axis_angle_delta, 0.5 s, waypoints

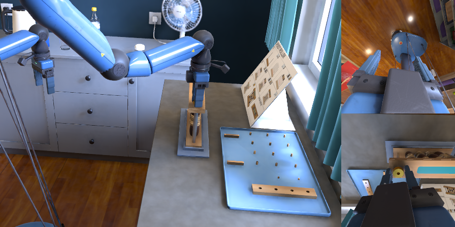R 628 -293 205, -1 0 -100, 48 88 -1, 37. L 256 233 144, 0 0 -100, 10 -100 0, 94. Base. Camera -234 -1254 832, 54 70 -47, 80 -59 4

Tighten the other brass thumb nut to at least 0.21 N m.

right position: 0.0 0.0 0.0; rotation: 0.00 -0.05 1.00 5.2; gripper: 2.1
base: 0.0 0.0 0.0
